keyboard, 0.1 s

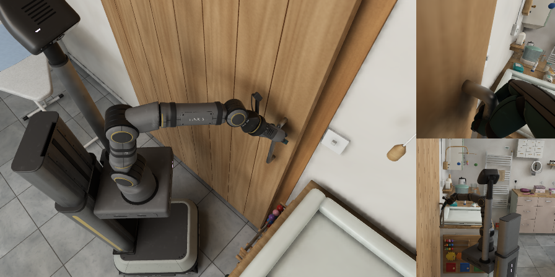R 209 787 516, 37 83 42, 76 -1 -65, 0, tips 12 23 104, 16 30 100, 4 41 101. Camera 1894, -3 84 54, 100 4 0

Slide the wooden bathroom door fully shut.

> a2 w2 thumb 0 0 1 middle 0 1 0
